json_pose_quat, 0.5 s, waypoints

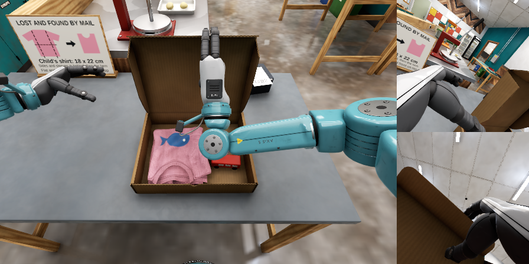R 581 -22 308, 100 1 1, -1 0 100, 72, tips 15 4 124, 21 92 125, 4 90 125. L 573 281 221, 11 -96 -26, -99 -12 0, 96, tips 15 12 123, 21 -106 124, 4 -106 125. Base. Head 0 52. Camera 141 0 560, 62 0 -79, 0 -100 0
{"right": {"position": [0.581, -0.022, 0.308], "rotation": [0.498, 0.495, 0.502, 0.505], "gripper": 0.072, "thumb": [0.015, 0.004, 0.124], "index": [0.021, 0.092, 0.125], "middle": [0.004, 0.090, 0.125]}, "left": {"position": [0.573, 0.281, 0.221], "rotation": [0.405, 0.594, -0.527, 0.453], "gripper": 0.096, "thumb": [0.015, 0.012, 0.123], "index": [0.021, -0.106, 0.124], "middle": [0.004, -0.106, 0.125]}, "base": [0.000, 0.000, 0.000], "head": [0.001, 0.908]}

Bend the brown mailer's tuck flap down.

{"right": {"position": [0.580, -0.022, 0.287], "rotation": [0.502, 0.496, 0.503, 0.500], "gripper": 0.057, "thumb": [0.016, 0.004, 0.124], "index": [0.021, 0.084, 0.125]}, "left": {"thumb": [0.015, 0.011, 0.124], "index": [0.021, -0.107, 0.124]}, "head": [0.005, 0.907]}
